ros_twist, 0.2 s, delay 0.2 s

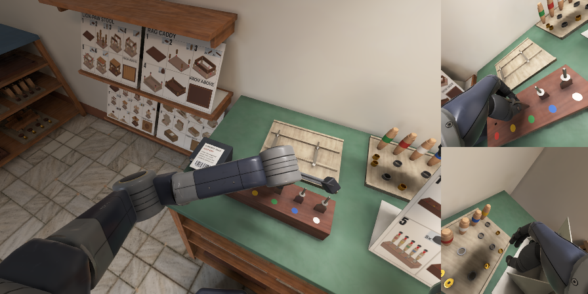R 494 -614 198, -1 -4 -100, -30 -95 4, 27, tips 15 26 124, 24 68 125, 6 67 126, -10 40 66, -22 39 60. L 436 -160 118, -3 -2 -100, -92 39 2, 0, tips 15 -37 124, 17 -52 126, 7 -45 63, -10 -43 55, -22 -41 51. Base. Camera 112 1 649, 65 3 -76, 4 -100 0

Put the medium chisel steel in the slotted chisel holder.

right_twist: {linear: {x: 0.000, y: 0.000, z: 0.000}, angular: {x: 0.00, y: 0.00, z: 0.00}}
right_gripper: {position: 0.027}
right_thumb: {thumb_x: 0.000, thumb_y: 0.000, thumb_z: 0.000}
right_index: {index_x: 0.000, index_y: 0.000, index_z: 0.000}
right_middle: {middle_x: 0.000, middle_y: 0.000, middle_z: 0.000}
right_ring: {ring_x: 0.000, ring_y: 0.000, ring_z: 0.000}
right_little: {little_x: 0.000, little_y: 0.000, little_z: 0.000}
left_twist: {linear: {x: 0.000, y: 0.000, z: -0.023}, angular: {x: 0.00, y: 0.00, z: 0.00}}
left_gripper: {position: 0.000}
left_thumb: {thumb_x: 0.000, thumb_y: 0.000, thumb_z: 0.000}
left_index: {index_x: 0.000, index_y: 0.000, index_z: 0.000}
left_middle: {middle_x: 0.000, middle_y: 0.000, middle_z: 0.000}
left_ring: {ring_x: 0.000, ring_y: 0.000, ring_z: 0.000}
left_little: {little_x: 0.000, little_y: 0.000, little_z: 0.000}
cmd_vel: {linear: {x: 0.000, y: 0.000}, angular: {z: 0.00}}
